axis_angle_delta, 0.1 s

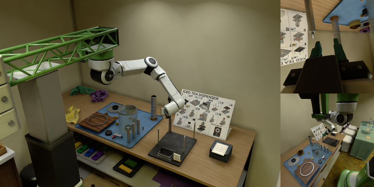R 719 -223 197, 65 47 -60, -59 81 -1, 35. Base. Camera -685 -869 1073, 77 47 -42, 51 -86 -2

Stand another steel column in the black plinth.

position: -4.0 3.2 -0.3; rotation: -0.50 0.63 0.59 14.7; gripper: 3.3
base: 0.0 0.0 0.0
